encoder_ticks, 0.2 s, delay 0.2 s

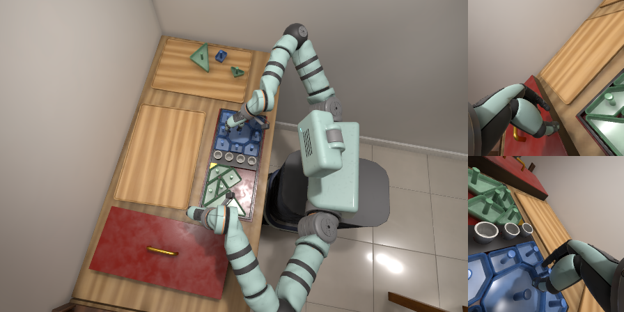R joints 139 78 -92 132 103 -74 88, 498 -105 79, 3 0 -100, 92 39 2, 14, tips 12 21 105, 12 58 106, 6 37 63. L joints 133 93 -84 118 114 -91 84, 557 250 128, 0 0 -100, -100 0 0, 14, tips 12 -21 105, 13 -58 105, 5 -37 62. Torso joints 74. Base. Camera 452 301 978, 3 -31 -95, -98 -18 3
3630,2939,1006,3552,3223,1202,3044,14,12,21,105,12,58,106,6,37,63,3565,3103,1087,3395,3346,1016,3002,14,12,-21,105,13,-58,105,5,-37,62,74,0,0,2048

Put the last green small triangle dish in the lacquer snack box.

3566,3145,1019,3538,3286,1239,2781,14,13,20,105,13,57,106,5,37,62,3565,3103,1087,3395,3346,1016,3002,14,13,-21,105,13,-58,105,5,-37,62,74,0,0,2048
